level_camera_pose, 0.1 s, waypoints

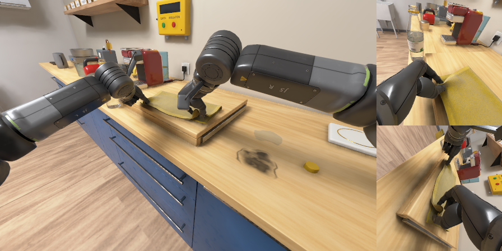R 31 211 418, 31 88 35, -75 0 66, 15, tips 15 26 124, 15 68 126, 6 43 74, -9 41 66, -21 39 60. L -177 226 558, 45 70 55, 77 0 -63, 0, tips 16 -37 125, 16 -52 126, 6 -45 63, -10 -43 56, -22 -42 51. Head -4 16. Camera 296, 1 53 85, 100 -2 0
R508553354531588535425500566015t500500500i500500500m500500500r500500500l500500500 L456556389545570555577500437000t500500500i500500500m500500500r500500500l500500500 E500500

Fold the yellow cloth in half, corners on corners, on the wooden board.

R508553354531588535425500566010t500505500i500495500 Lt506455473i510545469m500501501l501500500 E497502
